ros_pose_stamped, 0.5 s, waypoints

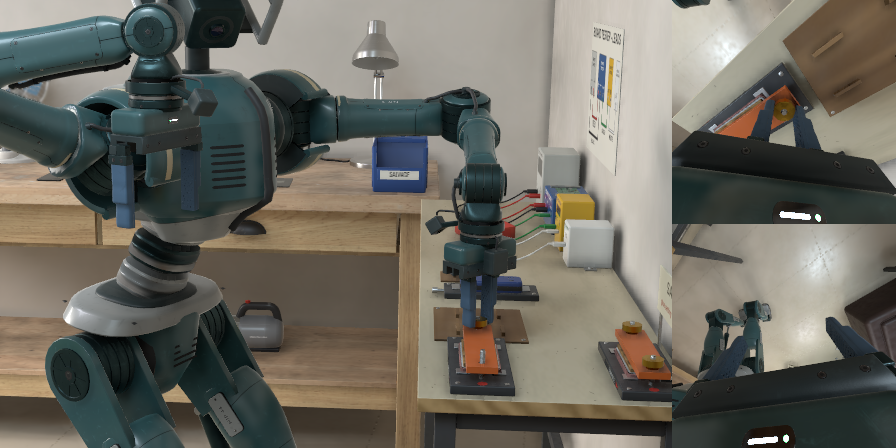R 262 -392 1096, 0 0 -100, 0 -100 0, 110. L 459 132 857, 0 1 -100, 41 91 0, 27. Base. Camera 1087 -1417 1362, -48 85 -21, 87 50 1
right_pose: {position: {x: 0.2618, y: -0.3917, z: 1.0960}, orientation: {x: -1.000, y: 0.000, z: 0.000, w: 0.000}}
right_gripper: {position: 0.1100}
left_pose: {position: {x: 0.4586, y: 0.1316, z: 0.8568}, orientation: {x: -0.209, y: -0.978, z: -0.003, w: 0.000}}
left_gripper: {position: 0.0273}
base: {forward: 0.0000, left: 0.0000, turn_left: 0.000}

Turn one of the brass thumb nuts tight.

right_pose: {position: {x: 0.2616, y: -0.3918, z: 1.0961}, orientation: {x: -1.000, y: 0.000, z: 0.000, w: 0.000}}
left_pose: {position: {x: 0.4575, y: 0.1309, z: 0.8567}, orientation: {x: -0.447, y: -0.895, z: -0.002, w: 0.001}}
left_gripper: {position: 0.0213}
base: {forward: -0.0001, left: 0.0002, turn_left: 0.000}
